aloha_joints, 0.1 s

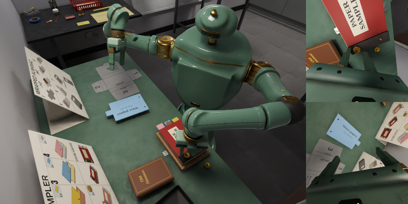R joints 102 80 -37 126 -127 141 -110, 395 -352 266, 41 12 -91, 87 25 42, 110. L joints 123 21 -105 86 -103 101 -126, 556 89 98, 0 0 -100, -40 92 0, 38. Torso joints 213. Base. Camera 926 138 773, -59 -33 -74, -49 87 0
[2.139, 0.373, -1.824, 1.504, -1.806, 1.763, -2.197, 0.34, 1.772, 1.395, -0.642, 2.201, -2.217, 2.457, -1.926, 1.00, 0.213, 0.000, 0.000, 0.000]

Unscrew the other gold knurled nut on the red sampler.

[2.133, 0.372, -1.825, 1.506, -1.809, 1.758, -2.190, 0.34, 1.772, 1.395, -0.642, 2.201, -2.217, 2.457, -1.926, 1.00, 0.213, 0.000, 0.000, 0.000]
